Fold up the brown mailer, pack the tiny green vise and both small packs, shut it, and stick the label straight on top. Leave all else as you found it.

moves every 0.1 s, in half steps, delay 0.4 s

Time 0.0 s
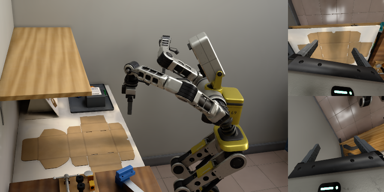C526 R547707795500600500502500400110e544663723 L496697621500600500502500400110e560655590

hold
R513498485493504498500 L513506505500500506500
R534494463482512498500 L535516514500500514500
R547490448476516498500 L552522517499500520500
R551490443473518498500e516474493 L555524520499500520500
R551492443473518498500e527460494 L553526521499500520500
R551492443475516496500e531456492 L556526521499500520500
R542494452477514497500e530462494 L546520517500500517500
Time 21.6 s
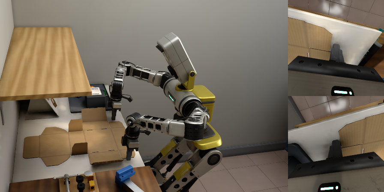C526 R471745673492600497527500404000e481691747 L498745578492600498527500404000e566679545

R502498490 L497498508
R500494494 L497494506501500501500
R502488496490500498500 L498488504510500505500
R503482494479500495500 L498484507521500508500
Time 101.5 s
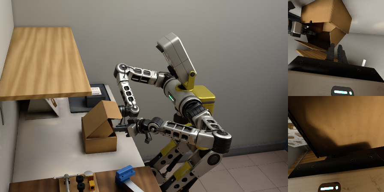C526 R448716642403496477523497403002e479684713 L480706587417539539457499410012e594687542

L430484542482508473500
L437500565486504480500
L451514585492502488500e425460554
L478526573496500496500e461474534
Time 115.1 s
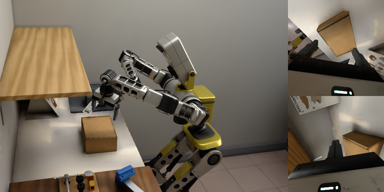C526 R454705653412542477541591511000e485670739 L465698602490598519409483538110e537662570

R528508424501526504500e573478376
R518506447500518503500e552496418
R508502471499510501500
hold
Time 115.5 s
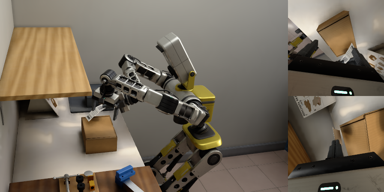C526 R461706633408539501539592500000e487665702 L465698602490598519409483538110e537661570

hold
hold
R504520499 L494508503496490498462
R510540499 L487516507494478497460
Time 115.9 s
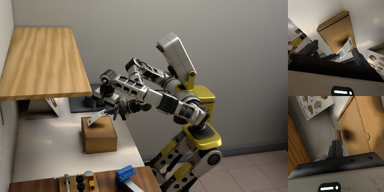C526 R464707623408537513537593495000e498663683 L465698602490598519409483538110e537662570

R514546500 L477522519495470494460
R514542503 L471526530493466493476
R511540503 L469530537493464493500
R508536503 L468530536493464493490
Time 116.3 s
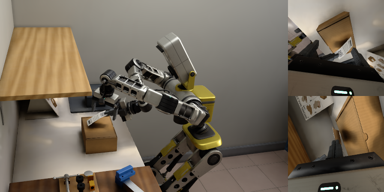C526 R465710623408538512537593495000e498664682 L465699603490598517407484534090e537661570

R504530502 L466530534493464493500e463502554
R503524500 L468530539492466494488e464504558
L468532539492466494500e464512561
R501506499 L466540540495466494490
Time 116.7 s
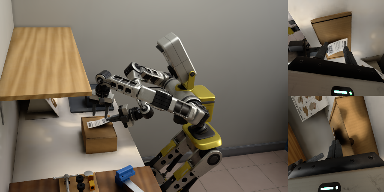C526 R467718623408537512537593495000e497669679 L459704609491599510401490513050e531662578

L466554549496474496500
L470566550497482497500
L481554532
R500502500501500499510 L493534510
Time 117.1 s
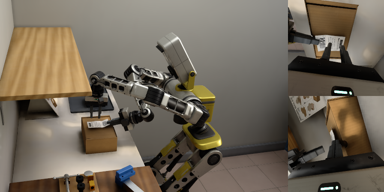C526 R468722623408537512536593495000e497671678 L452712618495600502401495484018e523663590

R500500500501500499509 L499518499
R500496500 L500512500
L500510500
L500516500
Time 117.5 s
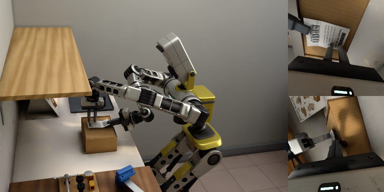C526 R468723623408537513536593495000e497671678 L447724626497600500404497473018e516671601

hold
L500516500499500499500
R507496499499500499504
R517492498e510488496
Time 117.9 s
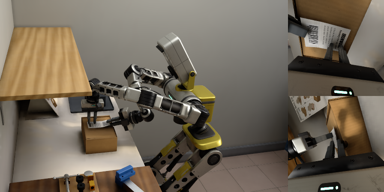C526 R468722623408537513537593495010e497671678 L447725626496600500404496473018e516672600

R524490496500500500500
R531488495500500500508 L500514500
R537480495 L500504500
R538474500500498500500 L502492493
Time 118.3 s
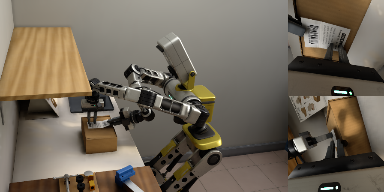C526 R469721623408537512537593495013e497671678 L447725626496600499404496473018e516672600

R516476526501484501500e501454533 L511488462e515482469
R490484556500470500500e481436576 L519490433e527476444
R477488572500464500500e466444604 L516506447
R474490574501464499505e463460618 L506522480
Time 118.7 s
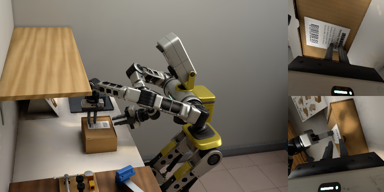C526 R476719622408537512537593495020e500669676 L447725626497600499404497473018e516672600

R465490574501464499500e464472631 L500518500
R455490575500464500517e469482648
R440494570500466500500e479496658 L500500503
R427496566500470500515e490514661 L506490503
